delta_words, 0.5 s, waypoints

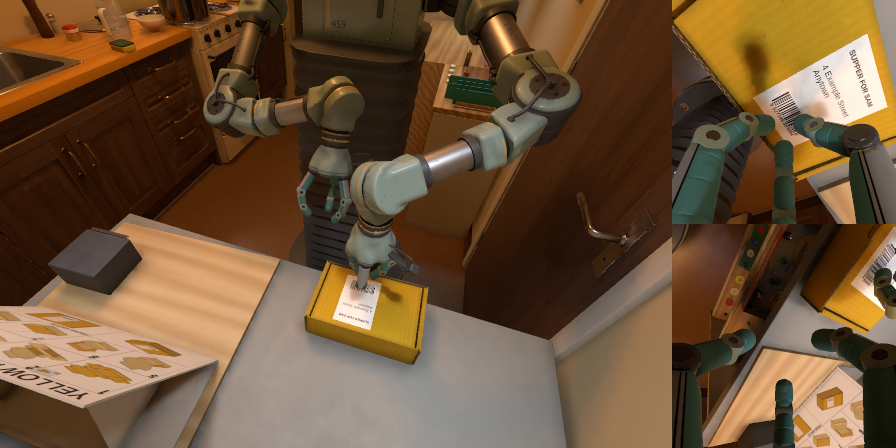R -13 501 526, -13 91 -39, -27 -41 -87, 57, tips 0 -37 146, 31 18 147, -32 18 147. L 77 547 381, -1 100 0, -30 0 -95, 20, tips 0 19 147, 15 -9 146, -15 -9 147. Base. Camera 649, 2 72 70, 100 -3 0

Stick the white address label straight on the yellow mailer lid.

R away 1 tipaway 0 open 1t500499500i500501500m500501500 L right 30 up 50 near 10 tipaway 0 open 13t500506500i505496500m494496500 B500500500
